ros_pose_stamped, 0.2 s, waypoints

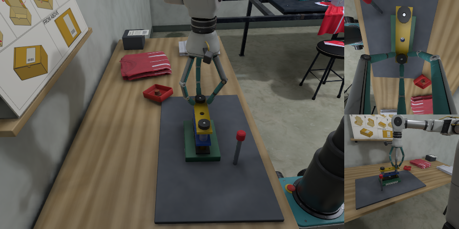R 512 -71 141, -1 0 -100, 85 -53 0, 40, tips 0 -26 200, 23 13 200, -22 14 200. Camera 625 473 542, -4 -77 -64, -100 8 -4
pose: {position: {x: 0.5119, y: -0.0711, z: 0.1409}, orientation: {x: -0.875, y: -0.485, z: 0.002, w: 0.001}}
gripper: {position: 0.0395}
thumb: {thumb_x: 0.0000, thumb_y: -0.0260, thumb_z: 0.1997}
index: {index_x: 0.0229, index_y: 0.0128, index_z: 0.1999}
middle: {middle_x: -0.0224, middle_y: 0.0135, middle_z: 0.1999}

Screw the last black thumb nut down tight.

pose: {position: {x: 0.5128, y: -0.0707, z: 0.1407}, orientation: {x: -0.653, y: -0.758, z: 0.002, w: 0.001}}
gripper: {position: 0.0392}
thumb: {thumb_x: 0.0000, thumb_y: -0.0262, thumb_z: 0.1997}
index: {index_x: 0.0228, index_y: 0.0126, index_z: 0.2000}
middle: {middle_x: -0.0223, middle_y: 0.0136, middle_z: 0.1999}
